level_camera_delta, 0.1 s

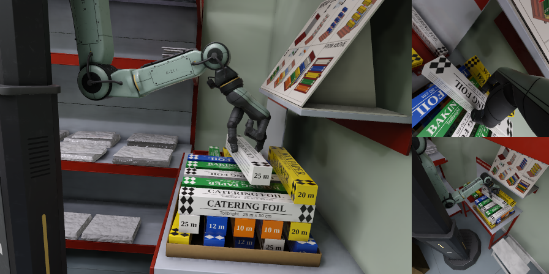R 127 224 776, -9 97 -23, 99 11 12, 23, tips 20 28 148, 20 88 150, 8 53 78, -13 49 70. Base. Camera 1210, 2 25 97, 100 -7 0

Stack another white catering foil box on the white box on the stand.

R458494542499475502485t501514497i501485497m500501498r500500499 B500500500
